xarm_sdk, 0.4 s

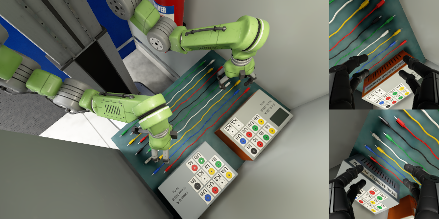R 487 -88 148, 21 -15 -97, -53 81 -24, 85, tips 18 -51 147, 18 50 147, -18 50 147, -18 -50 147. L 535 289 159, 18 11 -98, 69 69 20, 72, tips 18 46 147, 18 -42 147, -18 -42 147, -18 42 147. Base. Camera 542 -99 746, -24 19 -95, 76 65 -6
right.set_servo_cartesian([486.6, -87.7, 148.2, -166.3, 5.1, -145.7])
right.set_gripper_position(574)
right.move_thumb(18.4, -50.9, 146.8)
right.move_index(18.4, 50.2, 146.8)
right.move_middle(-18.4, 50.2, 146.8)
right.move_ring(-18.4, -50.2, 146.8)
left.set_servo_cartesian([535.1, 289.2, 158.6, 168.2, 2.8, 134.6])
left.set_gripper_position(486)
left.move_thumb(18.4, 46.5, 146.6)
left.move_index(18.4, -41.6, 146.7)
left.move_middle(-18.4, -41.6, 146.7)
left.move_ring(-18.4, 41.9, 146.7)
base.move(0.0, 0.0, 0.0)

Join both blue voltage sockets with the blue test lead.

right.set_servo_cartesian([495.6, -93.1, 135.8, -162.2, -0.9, -133.4])
right.set_gripper_position(451)
right.move_thumb(18.4, -41.4, 146.7)
right.move_index(18.4, 39.8, 146.7)
right.move_middle(-18.4, 39.8, 146.7)
right.move_ring(-18.4, -39.8, 146.7)
left.set_servo_cartesian([548.0, 308.2, 145.1, 163.7, -6.4, 120.3])
left.set_gripper_position(334)
left.move_thumb(18.4, 31.8, 146.6)
left.move_index(18.4, -29.7, 146.8)
left.move_middle(-18.4, -29.7, 146.8)
left.move_ring(-18.4, 31.5, 146.8)
